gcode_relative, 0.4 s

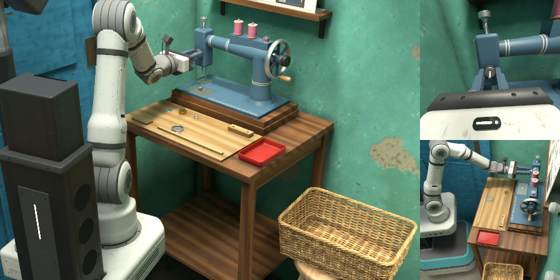R 696 33 169, 96 -29 -1, -29 -96 -1, 24. Base. Camera -974 -716 793, 82 34 -46, 39 -92 1

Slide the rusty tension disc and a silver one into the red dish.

G91 G1 X-29.2 Y8.8 Z-0.5 A0.0 B0.0 C0.0 S18.5
